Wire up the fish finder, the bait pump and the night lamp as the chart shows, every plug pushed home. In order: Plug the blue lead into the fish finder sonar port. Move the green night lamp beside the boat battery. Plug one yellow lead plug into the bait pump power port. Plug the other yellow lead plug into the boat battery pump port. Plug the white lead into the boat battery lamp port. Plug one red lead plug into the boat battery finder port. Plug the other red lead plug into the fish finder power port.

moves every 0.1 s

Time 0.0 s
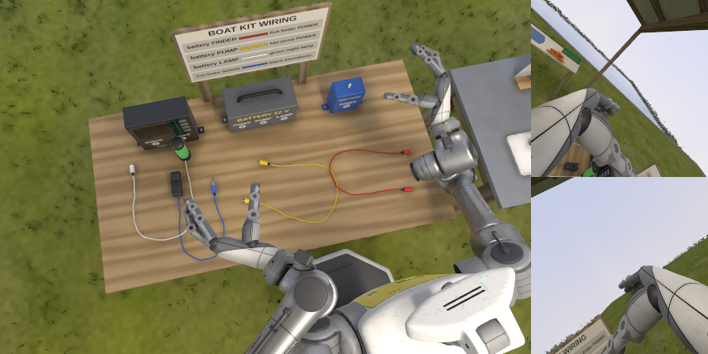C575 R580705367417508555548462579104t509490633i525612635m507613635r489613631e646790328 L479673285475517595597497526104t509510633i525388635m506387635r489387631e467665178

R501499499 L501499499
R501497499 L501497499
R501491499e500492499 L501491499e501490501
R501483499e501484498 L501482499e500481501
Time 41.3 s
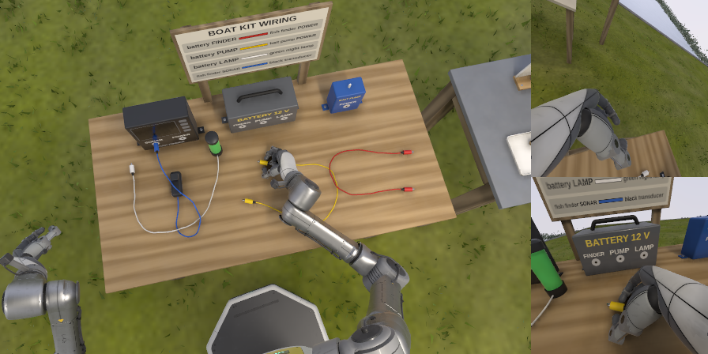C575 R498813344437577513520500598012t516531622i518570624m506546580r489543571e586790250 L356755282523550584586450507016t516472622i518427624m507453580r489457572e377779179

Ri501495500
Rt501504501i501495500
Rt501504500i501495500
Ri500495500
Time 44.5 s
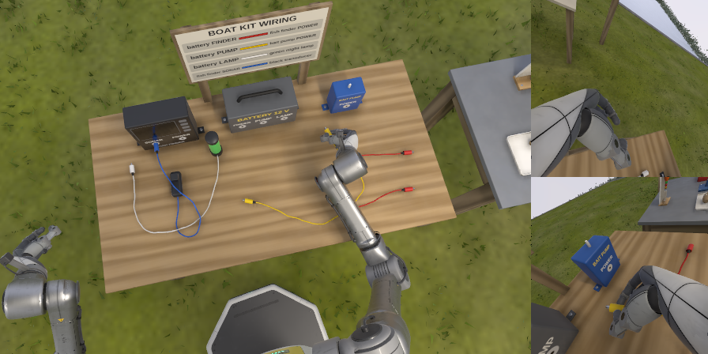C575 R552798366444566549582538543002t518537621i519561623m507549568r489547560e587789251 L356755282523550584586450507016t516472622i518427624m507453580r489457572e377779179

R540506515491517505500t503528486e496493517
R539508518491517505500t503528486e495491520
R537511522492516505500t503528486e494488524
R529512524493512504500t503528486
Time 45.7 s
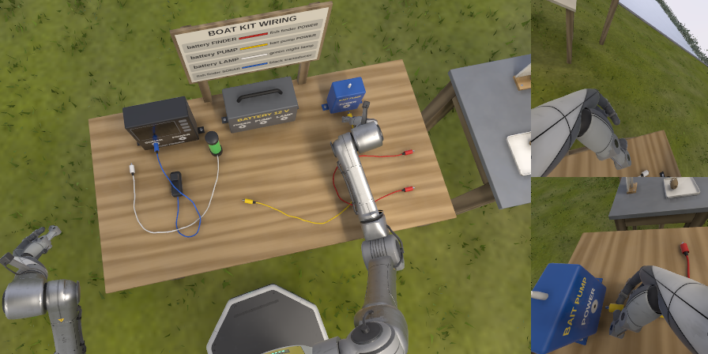C575 R571805381452569554586550512002t518537621i522561623m507549566r489547559e583782266 L356755282523550584586450507016t516472622i518427624m507453580r489457572e377779179

R499499501t501512495m499500500
R498498503500499500500t501513495m500499501r500499501
R498498504t501513496
R499498505500499500500t500513496
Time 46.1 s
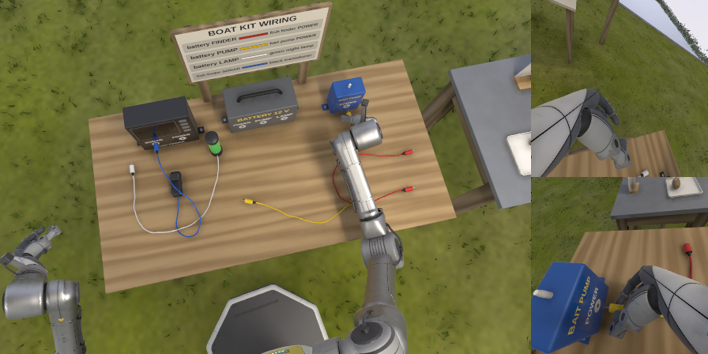C575 R570805383452569553586550513002t517537621i520561623m507549567r489547560e582781267 L356755282523550584586450507016t516472622i518427624m507453580r489457572e377779179

R499498505t501513495m500500501
R499498504500499500500t501513495
R498499504t501513495
R498499504t501513495
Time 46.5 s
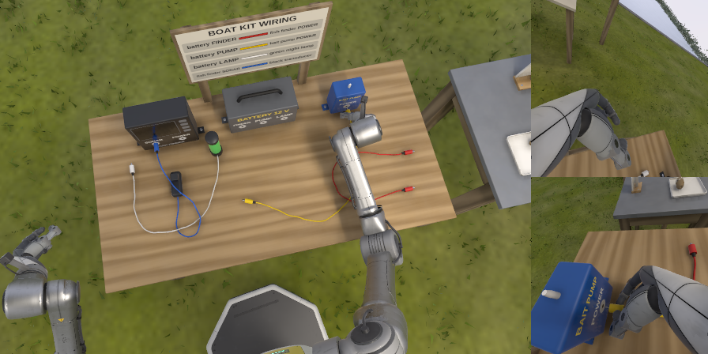C575 R569805385451569553586550514002t517537621i520561623m507549568r489547560e581780269 L356755282523550584586450507016t516472622i518427624m507453580r489457572e377779179

R499499504t501513495
R499498504t501513495
R499498505t501513496
R499499504t501513496
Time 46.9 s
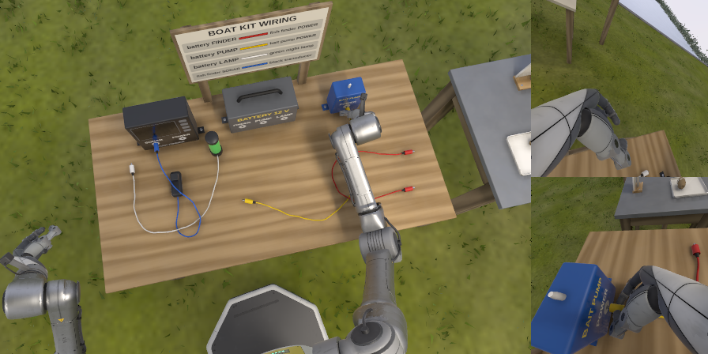C575 R569805387451570553586550514002t518537621i520561623m507549568r489547560e580778271 L356755282523550584586450507016t516472622i518427624m507453580r489457572e377779179

R499499504t501516494i502485492
R498499504501499500500t502519493i503482490
R498500504t502522491i504480488
Rt503525490i505477486
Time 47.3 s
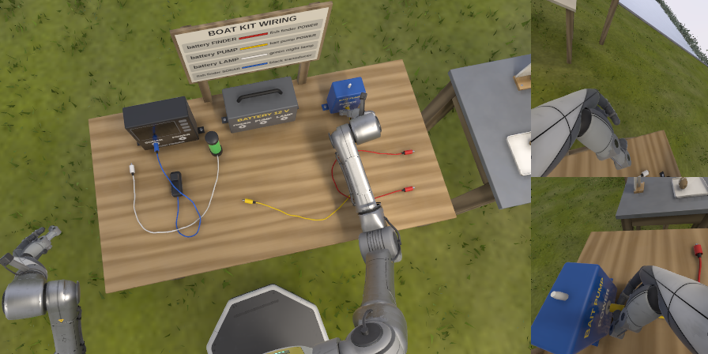C575 R569805388451569553586550515002t518537621i519561623m507549568r489547560e580778271 L356755282523550584586450507016t516472622i518427624m507453580r489457572e377779179

R499499504t503527488i506475484
R498499505t503528487i506474483
Rt503529487
R498500506t503528487
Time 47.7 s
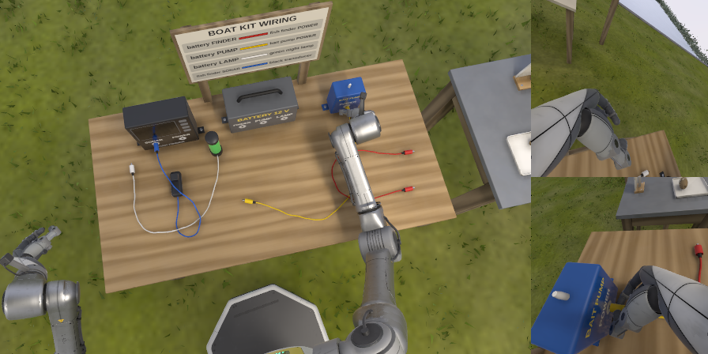C575 R569805388451569553586550515002t518537621i519561623m507549568r489547560e580778272 L356755282523550584586450507016t516472622i518427624m507453580r489457572e377779179

R498500507t503528487
R498500507t503528487
R498499507t503529487
R498499508t503528488i506474482
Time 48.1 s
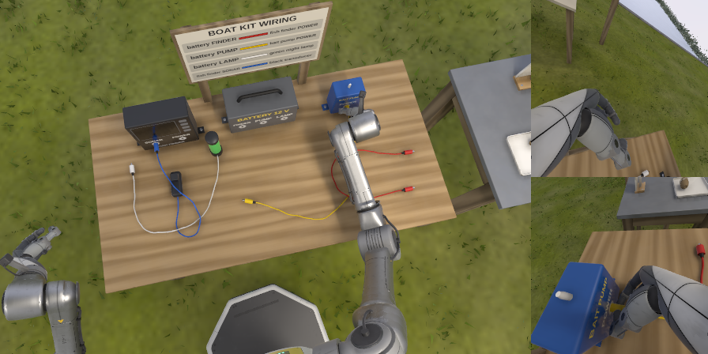C575 R568805389451569553586550515002t518537621i519561622m507549568r489547560e579777273 L356755282523550584586450507016t516472622i518427624m507453580r489457572e377779179

Rt503528488
Rt503528488
Rt503528488
Rt503528488
Rt502522492i504480488
R499499503t500508498i501492497
R500499499t500499500i500500501
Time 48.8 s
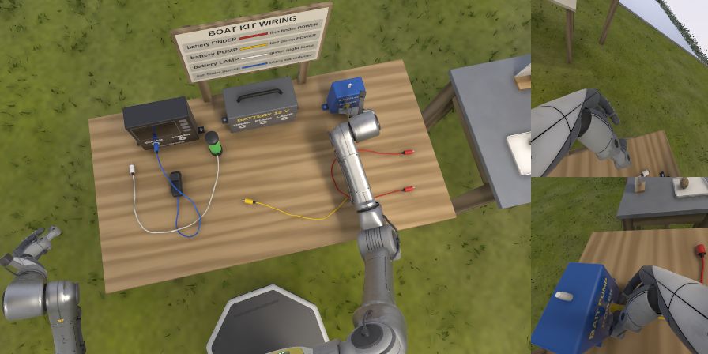C575 R568805389451569553586550515002t517536621i519561622m507549568r489547560e579777273 L356755282523550584586450507016t516472622i518427624m507453580r489457572e377779180

R500499498i500501500
hold
Rt500499500i500500499
Rt500497500i500502499
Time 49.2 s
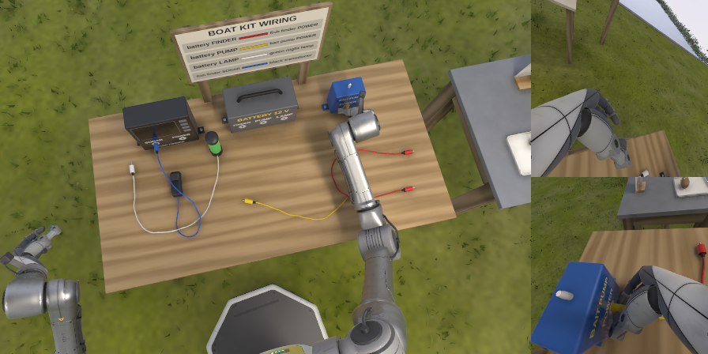C575 R568805389451569553585550515005t517535620i519563623m507549568r489547560e579778272 L356755283523550584586450507016t516472622i518427624m507453580r489457572e377779179

Rt499492501i499508500m500499504r500499503
R501498498i499511500m500499506r500499505
R505491493t499496501i499508501m500500506r500499506
R507483485501499500500i499503501m500500507r500499506e513502492
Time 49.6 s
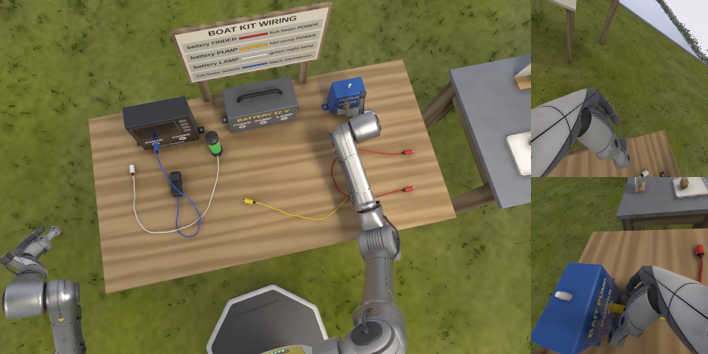C575 R569803388451569553585550515017t516527621i518573623m507548573r489545565e580778271 L356755282523550584586450507016t516472622i518427624m507453580r489457572e377779179

R498480472505495498500t500501501m500500506r500499505
R484483460509491496500m500499505r500499504
R472489456512488496500
R464495456513487497500e507523455
